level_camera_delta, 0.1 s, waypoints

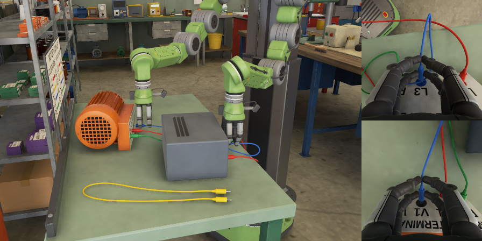R -148 506 1233, 0 100 0, 7 0 -100, 0, tips 18 -7 147, 18 9 147, -18 11 147, -18 -13 147. L 170 506 1059, -1 100 0, 9 0 -100, 0, tips 18 4 147, 18 -7 147, -18 -13 146, -18 10 146. Base. Camera 558, 0 37 93, 100 1 0

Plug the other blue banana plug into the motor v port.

R488499500500501500500t500531480i500457468m500459471r500541472 L490499499500500500500t500469479i500541469m500540473r500460472 B500500500
